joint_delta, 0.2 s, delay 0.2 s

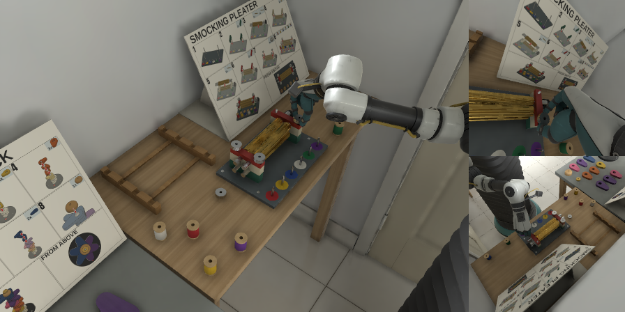R joints 8 21 92 -12 -81 61, 448 -446 97, 0 -1 -100, 50 -87 1, 12, tips 15 27 125, 16 64 126, 6 44 69, -10 42 62, -22 41 56. Torso joints 408. Base. Camera 536 402 789, 6 -70 -71, -99 -12 3

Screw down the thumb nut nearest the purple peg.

R501500499501500500504t489498499i510502499m500500500r500500499l500500500 B500500500
